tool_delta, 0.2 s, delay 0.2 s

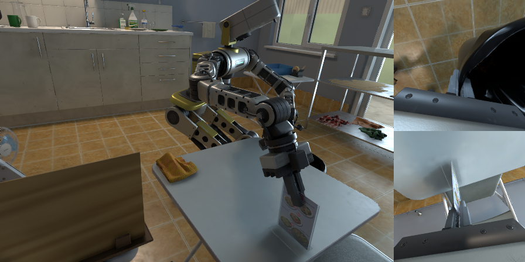R 247 356 426, 34 86 -38, 86 -12 49, 5. L 454 583 1041, 1 99 -12, 8 -12 -99, 6. Base. Camera 1012, 2 41 91, 100 -4 0

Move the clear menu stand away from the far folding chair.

R493502487500500500495 L500501499499500500494
